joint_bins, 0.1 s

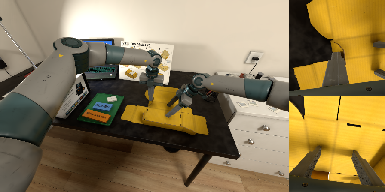R joints 89 27 -103 86 -72 53 -39, 667 -20 19, 0 48 -87, -100 0 0, 78. L joints 99 18 -111 75 -77 75 -127, 706 99 56, 0 1 -100, -2 -100 -1, 0. Torso joints 564. Base. Head 12 40. Camera 136 17 559, 75 16 -64, 21 -98 0

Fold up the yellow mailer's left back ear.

128 128 128 128 128 128 128 157 126 127 128 127 127 127 129 1 128 128 128 128 128 128
